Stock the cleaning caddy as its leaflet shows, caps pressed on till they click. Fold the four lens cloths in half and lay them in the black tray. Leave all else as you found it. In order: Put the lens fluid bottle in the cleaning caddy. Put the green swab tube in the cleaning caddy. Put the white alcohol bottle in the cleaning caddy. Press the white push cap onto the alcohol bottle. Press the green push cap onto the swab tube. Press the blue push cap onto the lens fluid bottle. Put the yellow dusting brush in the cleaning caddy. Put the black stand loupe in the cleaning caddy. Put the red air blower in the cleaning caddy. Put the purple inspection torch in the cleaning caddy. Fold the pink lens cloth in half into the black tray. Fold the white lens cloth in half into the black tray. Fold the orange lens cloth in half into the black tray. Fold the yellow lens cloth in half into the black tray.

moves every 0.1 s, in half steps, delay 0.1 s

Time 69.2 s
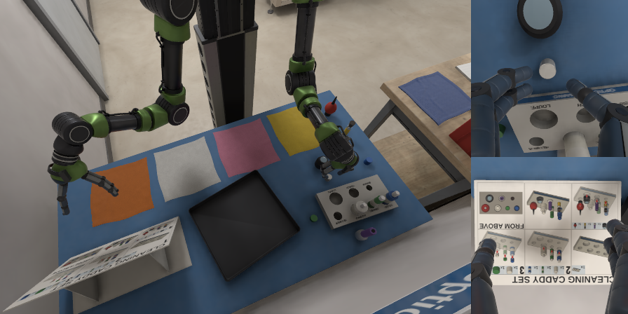C562 R381671304521583449590505544126t500425646i512574647m488574647e434670395 L594717344500600500600500506040t500529645i512472646m488472647e561670428

L500542506
L500530504
L502516502
L502508502
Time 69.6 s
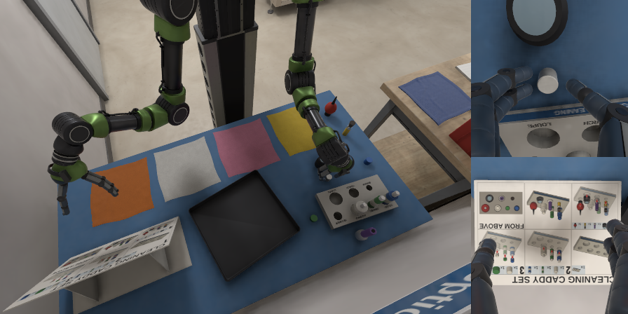C562 R381671304521583449590505544126t500425646i512574647m488574647e434670395 L593724345500600500600500506040t500529645i512472646m488472647e561670429

hold
hold
hold
Lt500495500i500504500m500505500
hold
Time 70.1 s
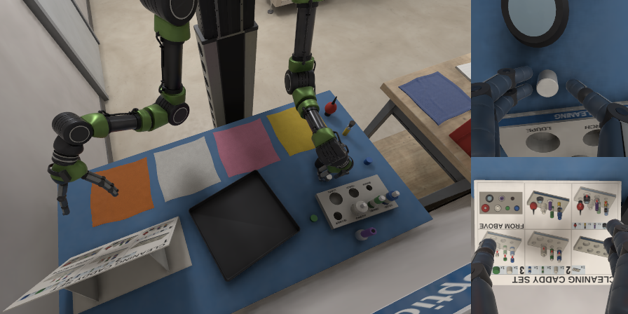C562 R381671304521583449590505544126t500425646i512574647m488574647e434670395 L594725345500600500600500506038t500528645i512473646m488473647e561670429

Lt500495500i500504500m500505500
Lt500495500i500504500m500505500
Lt500495500i500504500m500505500
Lt500495500i500504500m500505500
